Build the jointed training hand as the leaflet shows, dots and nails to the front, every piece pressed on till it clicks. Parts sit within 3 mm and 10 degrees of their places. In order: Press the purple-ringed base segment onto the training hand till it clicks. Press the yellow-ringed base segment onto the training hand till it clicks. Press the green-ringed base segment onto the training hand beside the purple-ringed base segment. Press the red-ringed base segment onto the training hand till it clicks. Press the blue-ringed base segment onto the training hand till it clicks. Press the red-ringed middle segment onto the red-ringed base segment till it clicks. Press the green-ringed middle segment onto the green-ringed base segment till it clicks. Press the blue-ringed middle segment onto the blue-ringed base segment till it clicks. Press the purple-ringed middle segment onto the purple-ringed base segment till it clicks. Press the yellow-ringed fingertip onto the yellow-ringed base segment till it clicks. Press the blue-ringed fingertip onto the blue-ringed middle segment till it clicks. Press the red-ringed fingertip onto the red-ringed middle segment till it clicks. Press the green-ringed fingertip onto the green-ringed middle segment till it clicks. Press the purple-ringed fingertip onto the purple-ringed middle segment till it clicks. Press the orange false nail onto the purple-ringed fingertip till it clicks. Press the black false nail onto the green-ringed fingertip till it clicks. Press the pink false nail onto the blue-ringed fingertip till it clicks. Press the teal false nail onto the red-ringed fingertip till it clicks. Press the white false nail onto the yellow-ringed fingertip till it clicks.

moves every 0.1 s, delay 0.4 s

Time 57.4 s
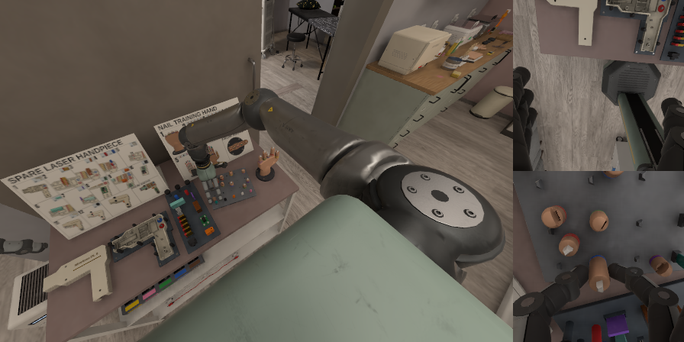C554 R445677361502600496536495407017t500482645i523603629m500517647r477603629e503564344 L376590259501600500582499557126t500576645i523426647m500426647r477426647e385493188 E465553

R506485501i500494505r500494505
R516478505500499500500i500493504r500493504
R527472509500498500500i500493504r500493504
R536469512500497500500i500493504r500493504
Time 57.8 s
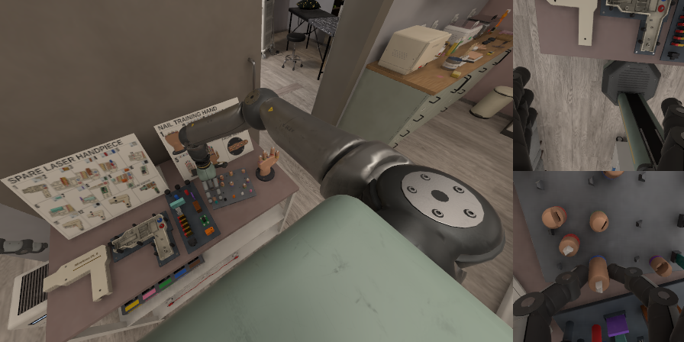C554 R445677361502600496536495407015t500482645i523596634m500515646r477596634e504563344 L376590259501600500582499557126t500576645i523426647m500426647r477426647e385493188 E465553

R540470514500497500500i500493504r500493504e537474514 Le498500504
R543469516499496500500e539473512
R543470515499495500500i500493504r500493504
R542471515500496500500
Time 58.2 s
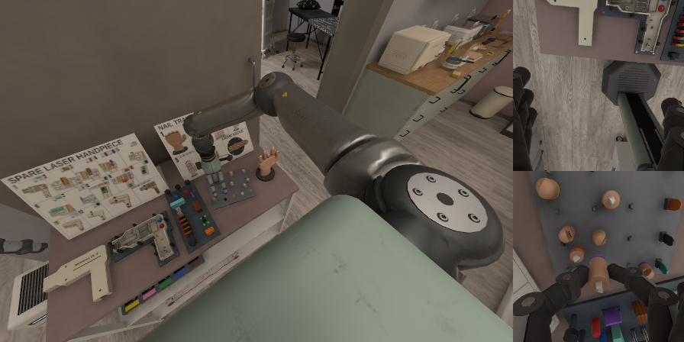C554 R453667364502600496538496408015t500483645i523588639m500515646r477588639e512557349 L376590259501600500582499557126t500576645i523426647m500426647r477426647e385493188 E465553

R542470515500496500500
R543469515500495500500
R543470515500495499500
R542470515499496499500
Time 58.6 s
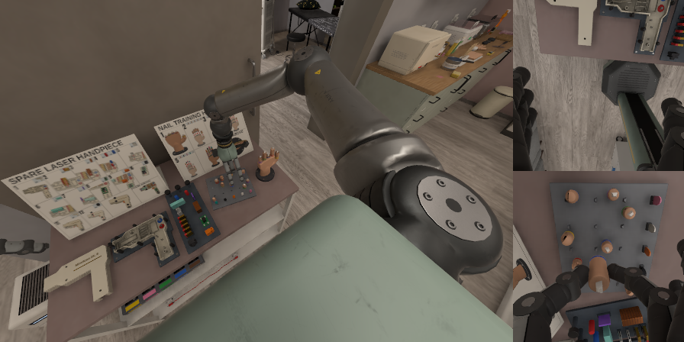C554 R471654371502600496544496410015t500483645i523581644m500515646r477581644e530546354 L376590259501600500582499557126t500576645i523426647m500426647r477426647e384494188 E465553

R542471515499496500500e532483494
R543473515500496500500
R542477514500496499500
R536491512500497499500
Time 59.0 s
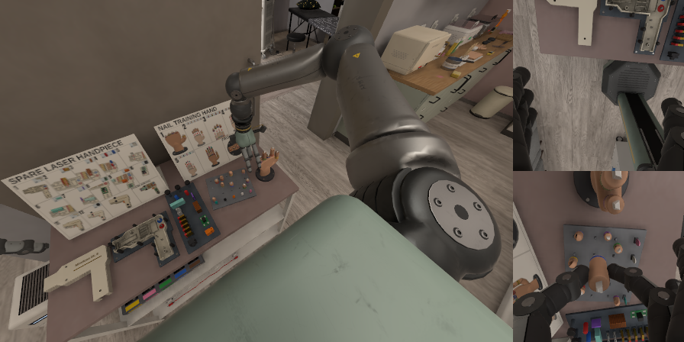C554 R490641377502600497550496414015t500483645i523579645m500515646r477579645e548537354 L376590259501600500582499557126t500576645i523426647m500426647r477426647e384494188 E465553

R527505510
R515512505
R506512502
R501506499
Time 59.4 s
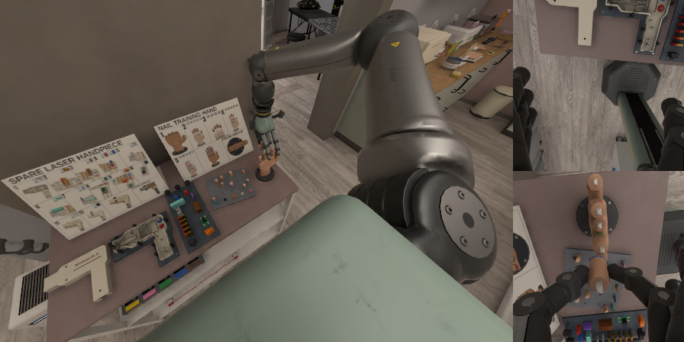C554 R508631384502600497555496417015t500483645i523579645m500515646r477579645e563531351 L376590259501600500582499557126t500576645i523426647m500426647r477426647e384494188 E465553

R500501498
hold
R500499499500499500500
hold
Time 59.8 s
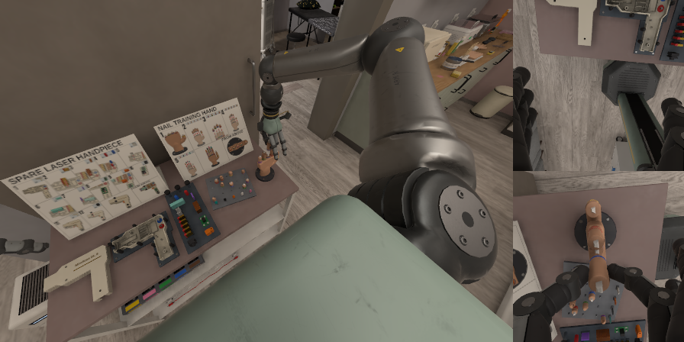C554 R513636386503600496556496417015t500483645i523579645m500515646r477579645e567533350 L376590259501600500582500557126t500576645i523426647m500426647r477426647e383494188 E465553

hold
hold
hold
R500499498
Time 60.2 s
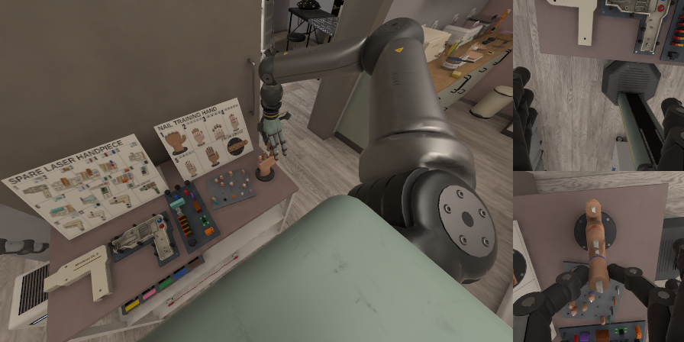C554 R513636387503600496556496418015t500483645i523579645m500515646r477579645e567534350 L376590259501600500582500557126t500576645i523426647m500426647r477426647e384494188 E465553

hold
R500499498
hold
hold
hold
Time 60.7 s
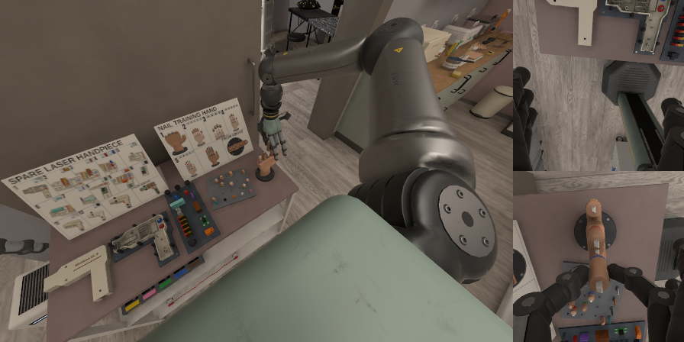C554 R513636386503600496556495418015t500483645i523579645m500515646r477579645e567534350 L376590259501600500582500557126t500576645i523426647m500426647r477426647e384494188 E465553

R500504499
R501510499501499501500
R501513499e501512502
R501513499501499500500e501513502
R501512499501499500500e498509502
R501509499
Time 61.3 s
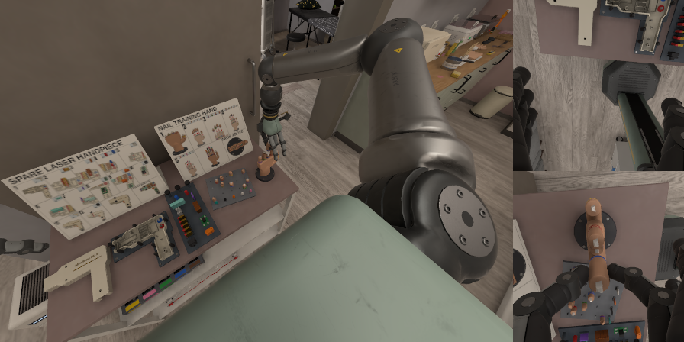C554 R513637386503600496556496418015t500483645i523579645m500515646r477579645e567534350 L376590259501600500582500557126t500576645i523426647m500426647r477426647e384494188 E465553

R500507499
R500505499
R501502499
hold
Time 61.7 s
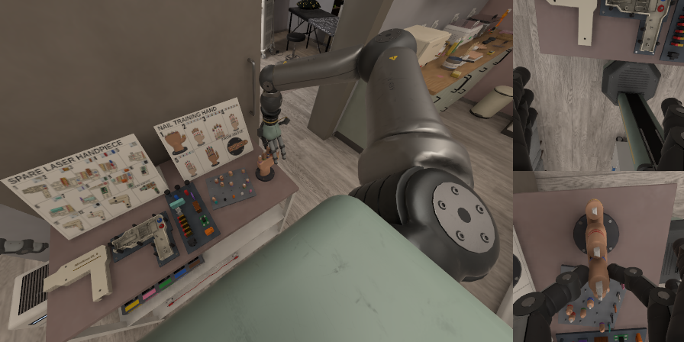C554 R513642386502600498558497418015t500483645i523579645m500515646r477579645e568538351 L376590259501600500582500557126t500576645i523426647m500426647r477426647e384494188 E465553

hold
hold
R500500499t500514494i500501499m500479491r500501499
R500503499t500521490m500469484
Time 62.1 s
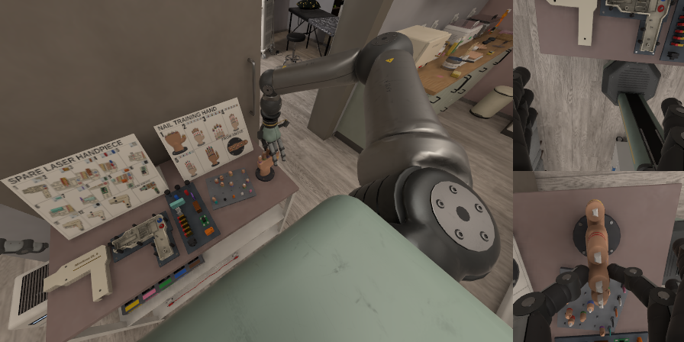C554 R513645386502600498558497419015t500483645i523579645m500515646r477579645e567539351 L376590259501600500582500557126t500576645i523426647m500426647r477426647e384494188 E465553

R500505499t500522489m500468483
R501507499t500521490i500499500r500499500
R501508499
R501508499
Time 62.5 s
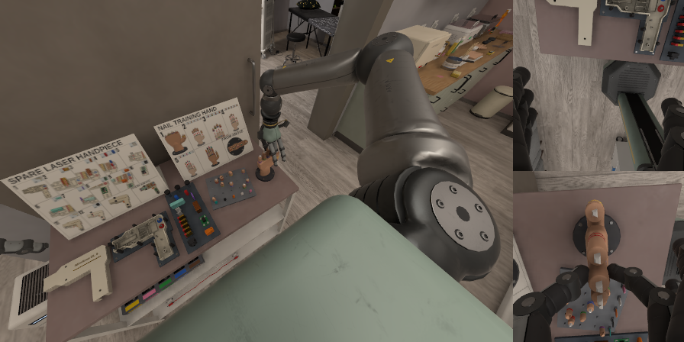C554 R513645386502600498558497419015t500483645i523579645m500515646r477579645e567539351 L376590259501600500582500557126t500576645i523426647m500426647r477426647e384494188 E465553

hold
hold
R501502500t500510496m500483493
R501503499t500499500m500499500
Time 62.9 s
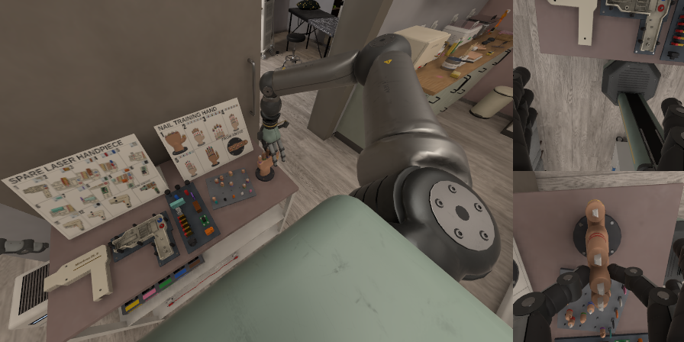C553 R513646387502600498558498418013t500485644i523578644m500515646r477578644e567540352 L376590260501600500582499557126t500576645i523426647m500426647r477426647e384494189 E465553

R501503498m500500501
R501501498t500499500m500499500
R501500498t500499500m500500499
Rt500499500i500502499m500500499r500502499
Rt500498500m500502500
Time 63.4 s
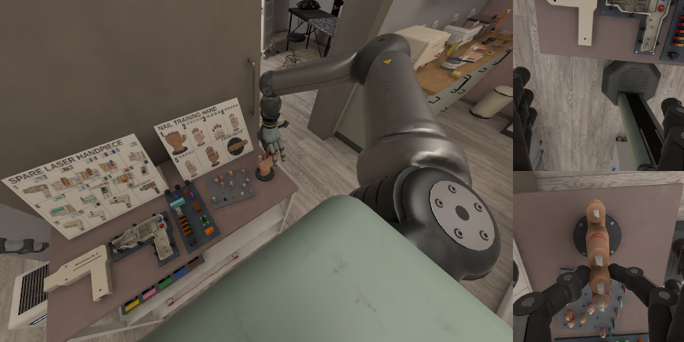C553 R513646387502600498558497419015t500484644i523578645m500516646r477578645e567540352 L376590260501600500582499557126t500576645i523426647m500426647r477426647e384494189 E465553

Rt500498500m500502500
hold
hold
R501493499i500507497r500507497
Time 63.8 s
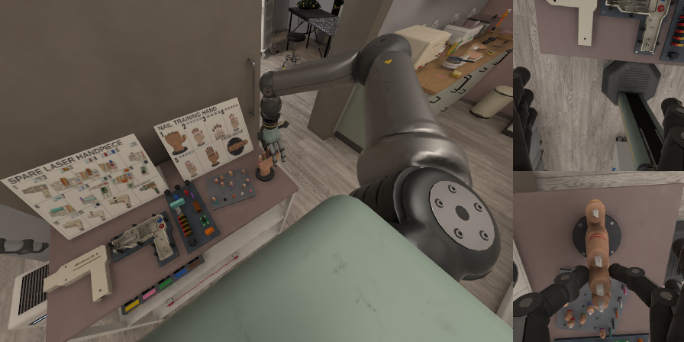C554 R513646386502600498558497419019t500482644i523579644m500518646r477579644e567540351 L376590259501600500582500557126t500576645i523426647m500426647r477426647e384494188 E465553

R500485499i500514492r500514492
R497474498t500499500i500515491r500515491
R491469496500501500500t500499501i500513491r500513491
R476481492499502500500t500498501i500509493r500509493
R462499489499503499500i500507495m500501500r500507495
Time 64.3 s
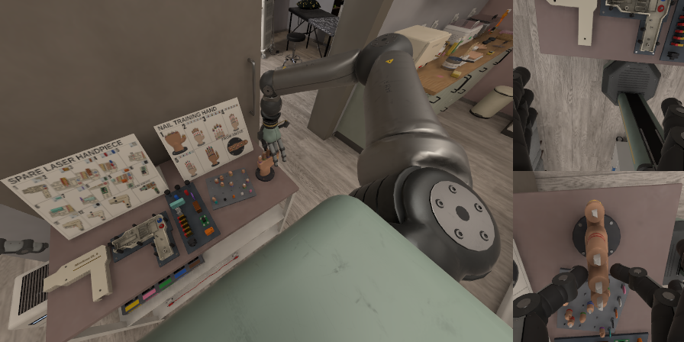C554 R513644386502600498558497419022t500480644i523584642m500520646r477584642e567540351 L376590259501600500582500557126t500576645i523426647m500426647r477426647e384494188 E465553

R456514488499503499500
R456522489498504499500e455508507
R459525489498504499500i500501499r500501499
R460524488499504499500
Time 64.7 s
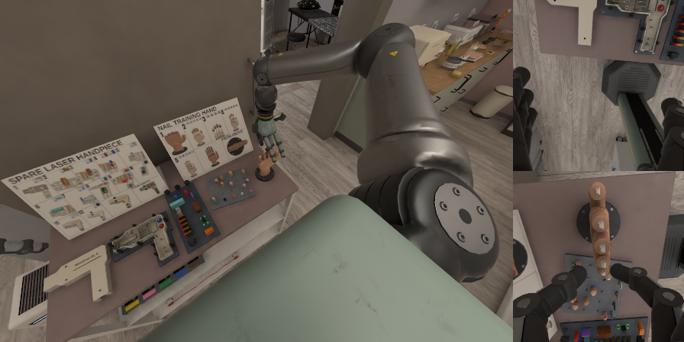C553 R505636384502600497556497417023t500479645i523599632m500520646r477599632e565536351 L376590259500600500582500557126t500576645i523426647m500426647r477426647e383494188 E465553

R460525487499504500500
R459526488499504500500
R460526489499504500500
R459526489498504500500
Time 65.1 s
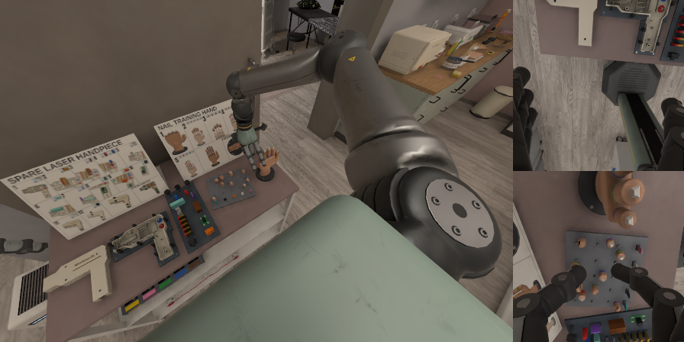C554 R487645379504600494551493414025t500478645i523602630m500520646r477602630e547539354 L376590259501600500582500557126t500576645i523426647m500426647r477426647e384494188 E465553

R461524489499504500500
R463523489499503500500
R468520490499502500500
R475516492500502500500
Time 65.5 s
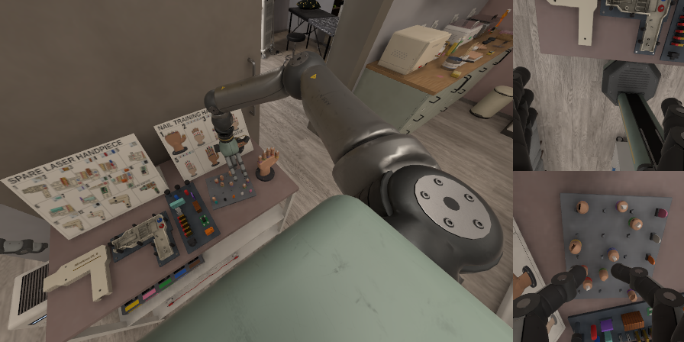C554 R469657375504600492546491411025t500478645i523603629m500520646r477603629e528548354 L376590259501600500582500557126t500576645i523426647m500426647r477426647e384494188 E465553

R483510495
R490507497
R496503498
hold
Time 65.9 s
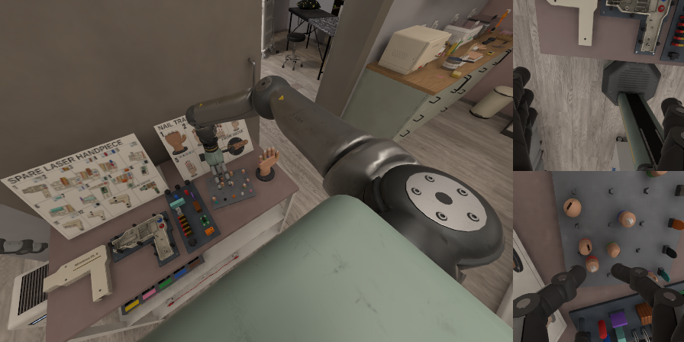C554 R453667371505599489542488410025t500478645i523603629m500520646r477603629e510558348 L376590259501600500582499557126t500576645i523426647m500426647r477426647e384494188 E465553

hold
hold
hold
R502499500
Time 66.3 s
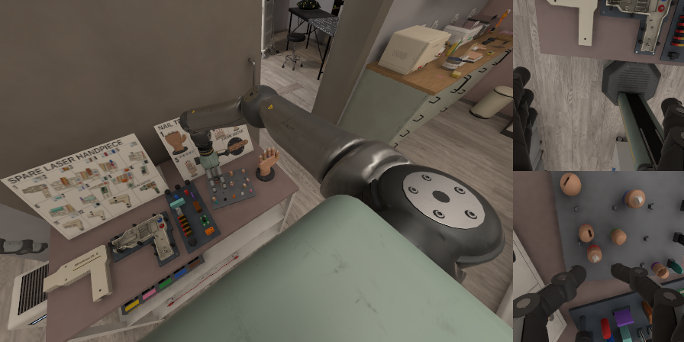C554 R449670369505599490541489409025t500478645i523603629m500520646r477603629e503562344 L376590259501600500582499557126t500576645i523426647m500426647r477426647e384494188 E465553

R503499500
R503499500
hold
hold
R502506499
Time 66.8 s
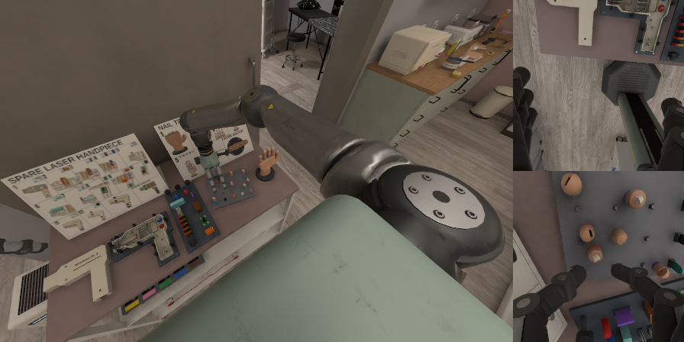C554 R449670370505599490541489409025t500478645i523603629m500520646r477603629e503562344 L376590259501600500582499557126t500576645i523426647m500426647r477426647e384494188 E465553

R502514499
R502518499
R502517499
R501513499
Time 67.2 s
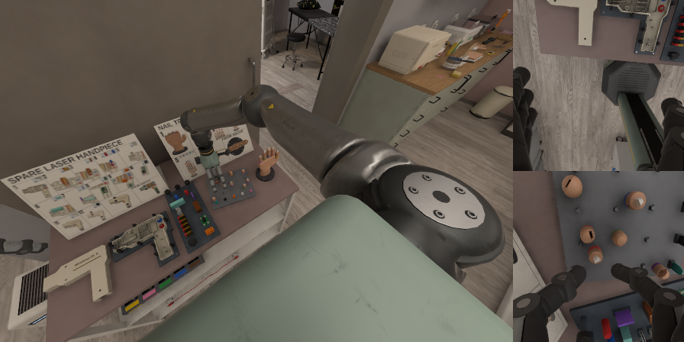C554 R449670370504599490541489409025t500478645i523603629m500520646r477603629e503562344 L376590259501600500582499557126t500576645i523426647m500426647r477426647e384494188 E465553

R502509499
R502504500
hold
hold
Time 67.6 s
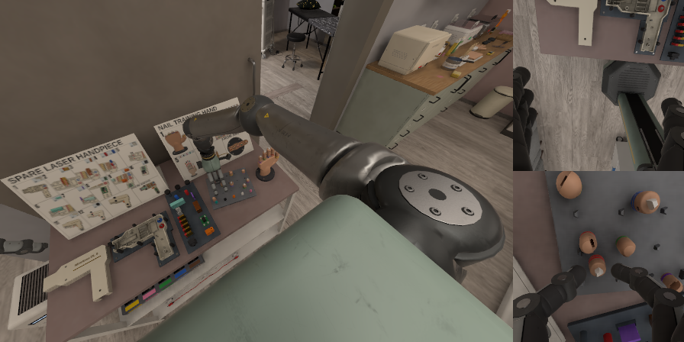C554 R449677370505599490541489409025t500478645i523603629m500520646r477603629e501567342 L376590259501600500582499557126t500576645i523426647m500426647r477426647e384494188 E465553

Rt500502500m500499500
Rt500505500m500496500
hold
Rt500505500m500496500
Rt500505500m500496500
Rt500501500m500499500
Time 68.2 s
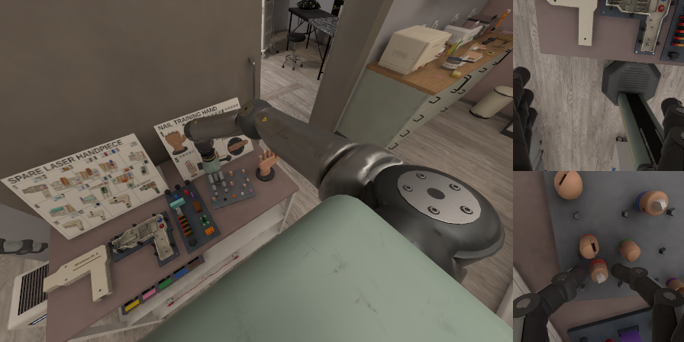C554 R449679370505599490541489409024t500479645i523603629m500520646r477603629e500569341 L376590259501600500582499557126t500576645i523426647m500426647r477426647e384494188 E465553

Rt500503499i500499501m500495498r500499501
Rt500506497i500494505m500490496r500494505
R502498499t500508497m500487495
R502492499i500494505r500494505
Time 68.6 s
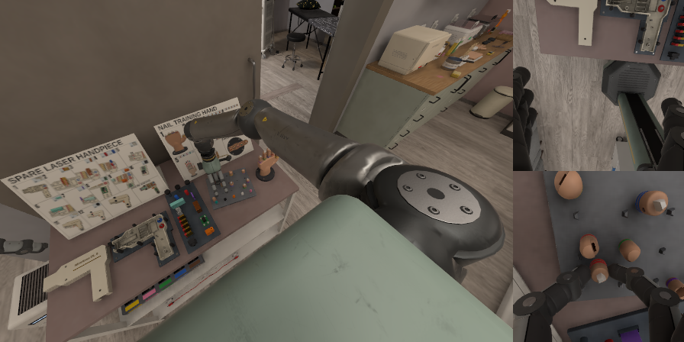C554 R449679370505599490541489409016t500483645i523603629m500517647r477603629e500569341 L376590259501600500582499557126t500576645i523426647m500426647r477426647e384494188 E465553

R503485498500499500500t500508497i500494505r500494505
R509477492i500494505r500494505
R517473484500498500500i500493505r500493505
R527479474500496500500e535477519
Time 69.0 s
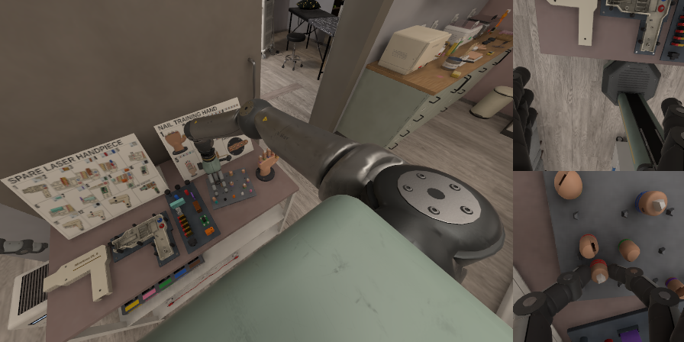C554 R449679370505599490541489409014t500484645i523598633m500516646r477598633e500569341 L376590259501600500582499557126t500576645i523426647m500426647r477426647e384494188 E465553

R534489466499495500500
R537497462499494500500i500496502r500496502
R538501461499494500500
R537503463500494500500i500496502r500496502
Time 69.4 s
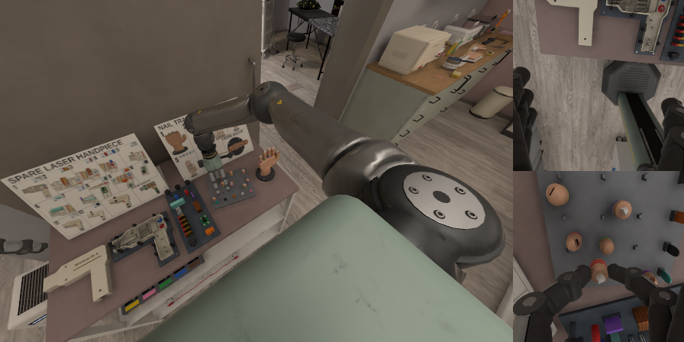C554 R454669365505599491544489411014t500484645i523591639m500516646r477591639e509561347 L376590259501600500582499557126t500576645i523426647m500426647r477426647e384494188 E465553

R536503463500495499500i500495503r500495503
R530504469499496499500
R525505475499497500500e513501502
R518506482
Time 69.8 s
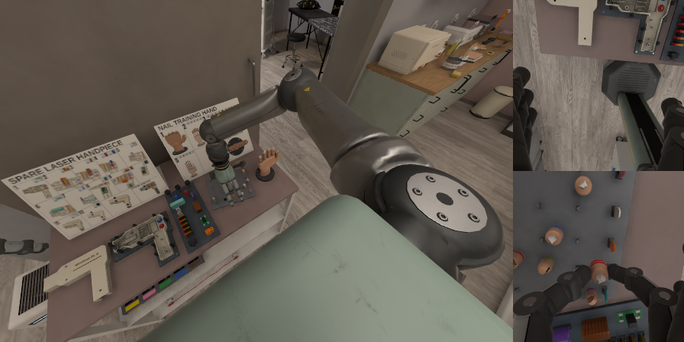C554 R470669349505599491551489415014t500484645i523586641m500516646r477586641e526557353 L376590259501600500582499557126t500576645i523426647m500426647r477426647e384494188 E465553

R510505490
R505504495
hold
R501499500500499500500
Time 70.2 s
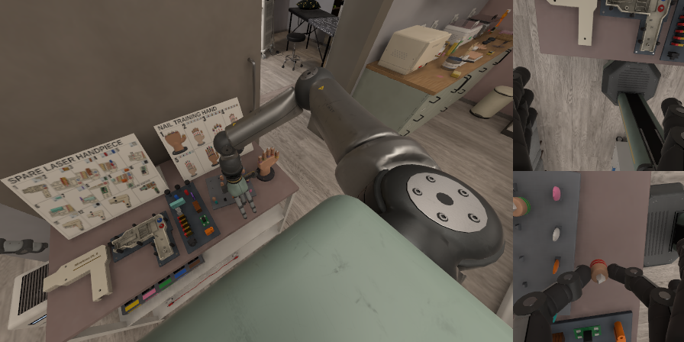C554 R482670336506599491556489418014t500484645i523582644m500516646r477582644e536556355 L376590259501600500582499557126t500576645i523426647m500426647r477426647e384493188 E465553

hold
R501499499
hold
hold
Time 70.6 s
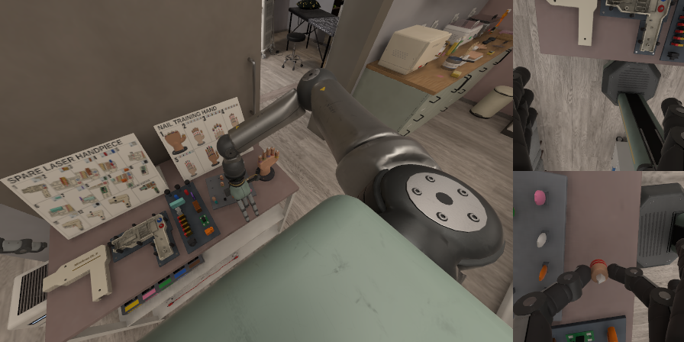C554 R483671334506599491556489418014t500484645i523581644m500516646r477581644e538557355 L376589259501600500582499557126t500576645i523426647m500426647r477426647e384493188 E465553

R500500499
hold
hold
R500499500
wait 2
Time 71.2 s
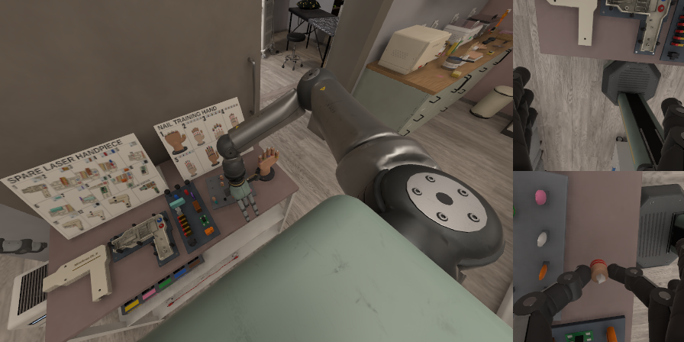C554 R483671334506599491556489418014t500484645i523581644m500516646r477581644e538557355 L376589259501600500582499557126t500576645i523426647m500426647r477426647e384493188 E465553

R501506500
R501512500501499501500
R502515500501498501500
R502514500501498501500
R501512500501499501500
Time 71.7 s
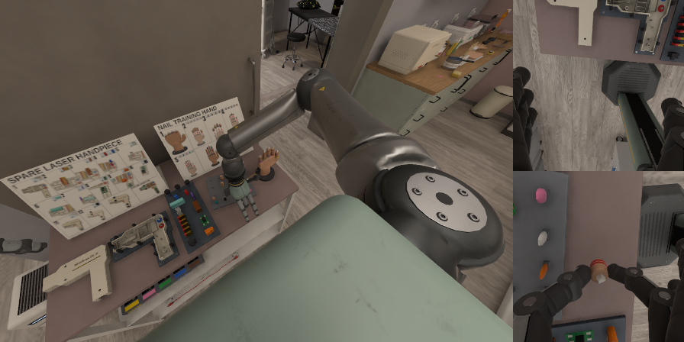C554 R483672334506599491556489418014t500484645i523581644m500516646r477581644e537557355 L376589259501600500582499557126t500576645i523426647m500426647r477426647e384493188 E465553

R501511499
R501508499
R501505499
hold
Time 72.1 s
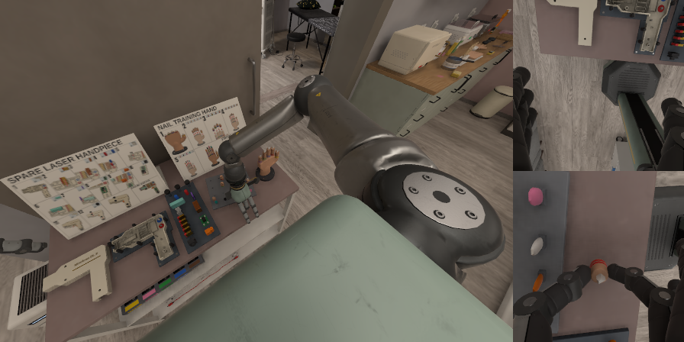C554 R483678335505600492558490419014t500484645i523581644m500516646r477581644e537561355 L376589259501600500582499557126t500576645i523426647m500426647r477426647e384493188 E465553

R501500500
hold
hold
Rt500506498m500491497
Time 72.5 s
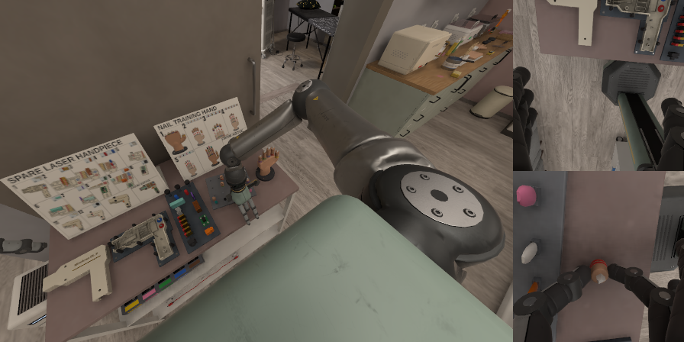C554 R483681334505600492558491419014t500484645i523581644m500516646r477581644e536563354 L376589259501600500582499557126t500576645i523426647m500426647r477426647e384493188 E465553

Rt500502499m500497499
Rt500499500m500501500
hold
Rt500499500
Rt500499500m500501500
Rt500498500m500502500
Rt500497500
Ri500503499r500503499
Rt500498500i500511493r500511493
Ri500514490r500511493
Rt500499500i500510493r500513490
Ri500509493r500513490
Ri500507494r500510492
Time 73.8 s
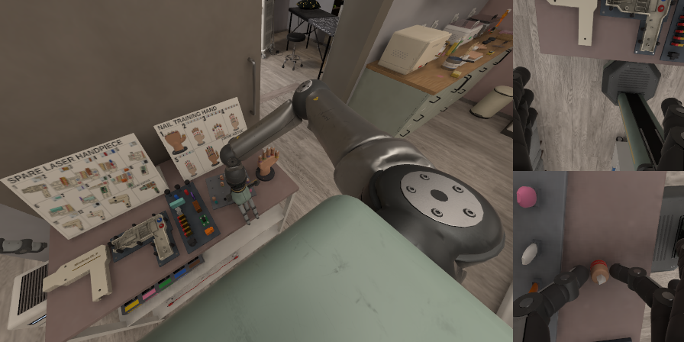C554 R483682335505600493558491419021t500481645i523582644m500519646r477582644e536563354 L376589259501600500582499557126t500576645i523426647m500426647r477426647e384493188 E465553

Ri500504497
Ri500505496
Ri500504497r500504496
R500498499i500504497
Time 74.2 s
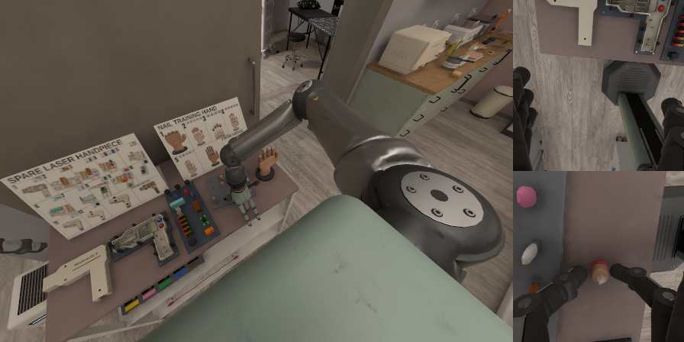C554 R483682335505600493558491419022t500479645i523593637m500519646r477594636e536563354 L376589259501600500582499557126t500576645i523426647m500426647r477426647e384493188 E465553

R501493499i500504497
R501488500i500504496
R501484500500502500500i500504496
R501483499500507500500
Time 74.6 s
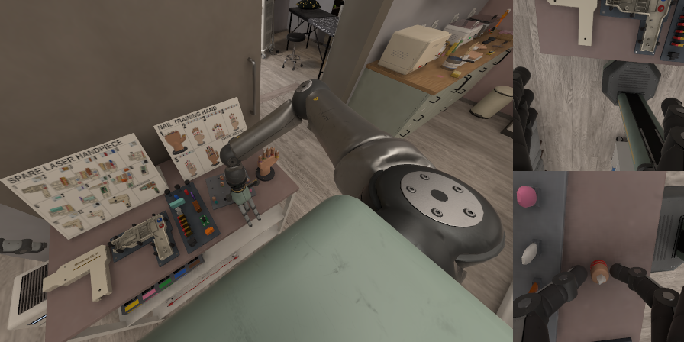C554 R483682335505600493558491419022t500479645i523596635m500519646r477598634e536563354 L376589259501600500582499557126t500576645i523426647m500426647r477426647e384493188 E465553

R501487499501521501500r500504497
R502492499501534500500t500498500m500501500e510502500
R502494500502541500500e511503500
R501495499502541501500t500499500r500504496e512503500
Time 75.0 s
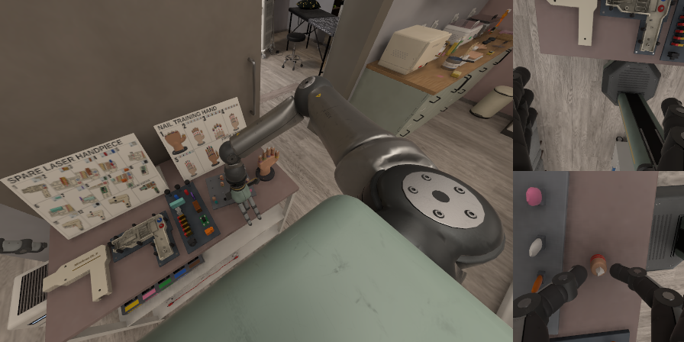C554 R483677335505600492557491419022t500479645i523600631m500519646r477597634e537561355 L376589259501600500582499557126t500576645i523426647m500426647r477426647e384493188 E465553

R501495499502541500500
R501494499501539500500r500504497
R501493498501531500500r500502498
R500493498501521500500r500504497
